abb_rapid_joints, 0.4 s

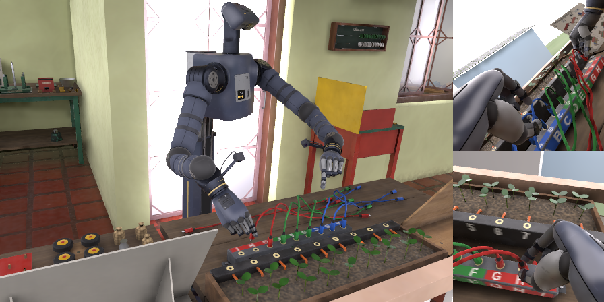R joints 8 34 35 83 49 -67 13, 519 -577 88, 36 41 -84, 78 -62 3, 3, tips 11 31 125, 16 53 126, 6 45 64, -10 43 57, -22 42 51. L joints 62 -4 -76 52 123 -21 -68, 599 -255 143, 18 -60 -78, -21 75 -62, 15, tips 15 -26 124, 15 -68 125, 7 -44 74, -10 -40 66, -22 -39 60. Torso joints 719. Base. Camera 919 -1349 611, -51 80 -32, 83 55 4
T_ROB_R: MoveAbsJ [7.7,34.5,35.5,82.6,49.1,-66.8,13.1], vmax, fine, tool0;
T_ROB_R: g_MoveTo 3.2;
T_ROB_R: Set_thumb [11.1,31.0,124.6];
T_ROB_R: Set_index [16.2,53.5,126.1];
T_ROB_R: Set_middle [6.3,44.8,63.6];
T_ROB_R: Set_ring [-10.5,42.7,56.7];
T_ROB_R: Set_little [-21.7,41.9,51.4];
T_ROB_L: MoveAbsJ [62.1,-3.9,-76.1,52.2,122.6,-21.4,-67.6], vmax, fine, tool0;
T_ROB_L: g_MoveTo 15.0;
T_ROB_L: Set_thumb [15.1,-25.7,124.2];
T_ROB_L: Set_index [14.8,-67.9,125.3];
T_ROB_L: Set_middle [6.5,-43.6,74.1];
T_ROB_L: Set_ring [-9.6,-40.0,65.8];
T_ROB_L: Set_little [-21.6,-38.7,59.9];
Set_torso [718.6];
Set_base [0.0,0.0,0.0];

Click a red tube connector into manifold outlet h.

T_ROB_R: MoveAbsJ [10.1,32.3,39.2,73.3,58.8,-63.9,7.0], vmax, fine, tool0;
T_ROB_R: g_MoveTo 0.0;
T_ROB_R: Set_thumb [15.7,41.7,121.8];
T_ROB_R: Set_index [18.4,42.9,122.9];
T_ROB_R: Set_middle [6.2,44.8,63.8];
T_ROB_R: Set_ring [-10.7,42.9,56.5];
T_ROB_R: Set_little [-21.3,42.0,51.2];
T_ROB_L: MoveAbsJ [62.1,-3.9,-76.1,52.1,122.6,-21.5,-67.6], vmax, fine, tool0;
T_ROB_L: g_MoveTo 15.5;
T_ROB_L: Set_thumb [15.1,-25.7,123.9];
T_ROB_L: Set_index [14.6,-67.6,125.3];
T_ROB_L: Set_middle [6.4,-43.8,74.2];
T_ROB_L: Set_ring [-9.7,-39.2,65.7];
T_ROB_L: Set_little [-21.5,-38.7,60.0];
